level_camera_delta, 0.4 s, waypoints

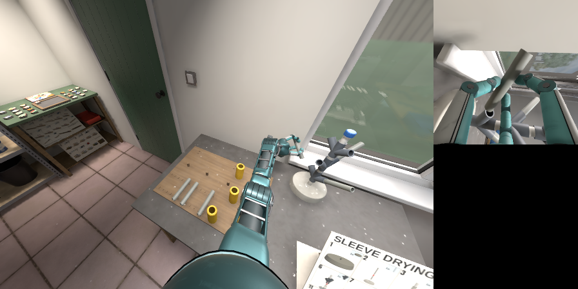R 436 542 566, 94 17 29, 29 -85 -43, 31, tips 0 -19 154, 23 13 153, -23 13 153. Base. Head 8 43. Camera 731, 0 68 73, 100 0 0

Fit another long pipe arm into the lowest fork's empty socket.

R528503473498499490485t500521490i491495497m507496498 B500500500 E500500
